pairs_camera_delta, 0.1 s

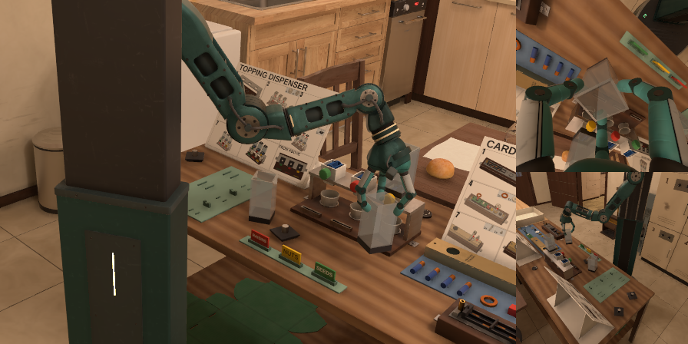R 279 72 1489, -6 90 44, -79 -31 52, 60, tips 0 -40 152, 31 18 151, -35 20 152. Base. Camera 883, 6 -90 -43

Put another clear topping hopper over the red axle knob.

position x=-14 y=-55 z=+28 rotation rx=+0.8 ry=-4.1 rz=-0.8 grip=-15 thumb thumb_x=+0 thumb_y=+12 thumb_z=-3 index index_x=-10 index_y=-6 index_z=-3 middle middle_x=+16 middle_y=-9 middle_z=-5 | base forward=+0 left=+0 turn_left=+0.0
